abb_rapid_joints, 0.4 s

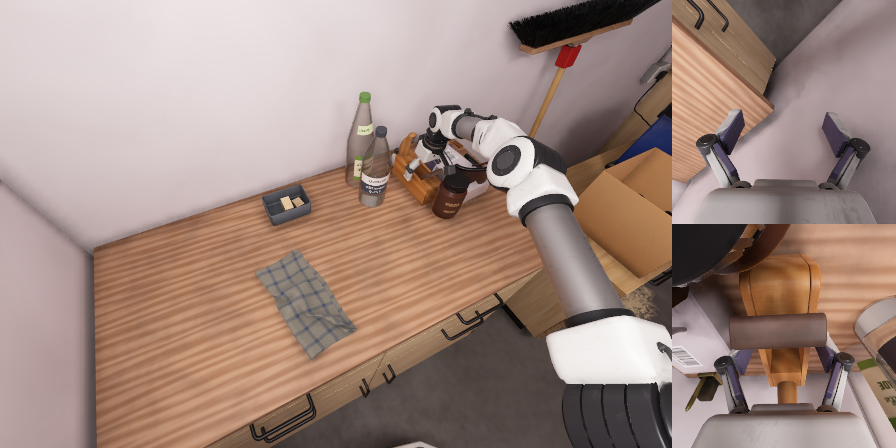R joints 117 73 34 -25 -58 -15, 347 -899 66, 11 -11 -99, 71 70 0, 78. L joints 122 -17 68 11 -54 8, 661 97 148, 0 0 -100, 0 100 0, 96. Torso joints 750. Camera 370 -128 744, 19 -57 -80, -95 -33 1
T_ROB_R: MoveAbsJ [117.0,73.3,34.1,-25.4,-58.1,-15.1], vmax, fine, tool0;
T_ROB_R: g_MoveTo 77.8;
T_ROB_L: MoveAbsJ [122.4,-16.5,68.0,10.9,-53.7,7.6], vmax, fine, tool0;
T_ROB_L: g_MoveTo 96.0;
Set_torso [749.5];

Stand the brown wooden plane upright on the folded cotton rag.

T_ROB_R: MoveAbsJ [117.1,73.4,34.2,-25.6,-58.1,-15.3], vmax, fine, tool0;
T_ROB_R: g_MoveTo 39.8;
